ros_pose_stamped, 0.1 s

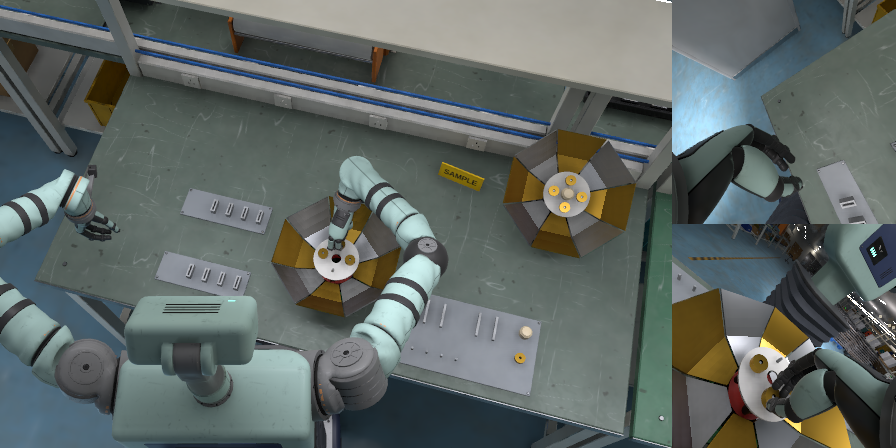R 440 -210 121, -1 1 -100, -86 51 2, 9, tips 13 28 105, 20 50 105, 5 50 105. L 427 321 217, -1 -60 -80, 15 -80 59, 16, tips 13 -25 105, 20 -54 105, 6 -54 106. Base. Camera -234 -222 1718, 41 1 -91, 0 -100 -1
right_pose: {position: {x: 0.4398, y: -0.2097, z: 0.1208}, orientation: {x: 0.497, y: -0.868, z: -0.008, w: 0.003}}
right_gripper: {position: 0.0093}
right_thumb: {thumb_x: 0.0128, thumb_y: 0.0277, thumb_z: 0.1048}
right_index: {index_x: 0.0197, index_y: 0.0498, index_z: 0.1048}
right_middle: {middle_x: 0.0051, middle_y: 0.0495, middle_z: 0.1047}
left_pose: {position: {x: 0.4273, y: 0.3209, z: 0.2175}, orientation: {x: 0.947, y: 0.070, z: -0.029, w: 0.312}}
left_gripper: {position: 0.0165}
left_thumb: {thumb_x: 0.0126, thumb_y: -0.0249, thumb_z: 0.1047}
left_index: {index_x: 0.0203, index_y: -0.0539, index_z: 0.1054}
left_middle: {middle_x: 0.0056, middle_y: -0.0541, middle_z: 0.1057}
base: {forward: 0.0000, left: 0.0000, turn_left: 0.000}

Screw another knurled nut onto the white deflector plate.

right_pose: {position: {x: 0.4404, y: -0.2101, z: 0.1118}, orientation: {x: 0.476, y: -0.880, z: -0.008, w: 0.003}}
right_gripper: {position: 0.0105}
right_thumb: {thumb_x: 0.0130, thumb_y: 0.0278, thumb_z: 0.1048}
right_index: {index_x: 0.0199, index_y: 0.0509, index_z: 0.1056}
right_middle: {middle_x: 0.0051, middle_y: 0.0508, middle_z: 0.1058}
left_pose: {position: {x: 0.4282, y: 0.3207, z: 0.2171}, orientation: {x: 0.947, y: 0.070, z: -0.029, w: 0.312}}
left_gripper: {position: 0.0167}
left_thumb: {thumb_x: 0.0127, thumb_y: -0.0247, thumb_z: 0.1047}
left_index: {index_x: 0.0202, index_y: -0.0531, index_z: 0.1054}
left_middle: {middle_x: 0.0055, middle_y: -0.0537, middle_z: 0.1057}
base: {forward: 0.0000, left: 0.0001, turn_left: 0.000}
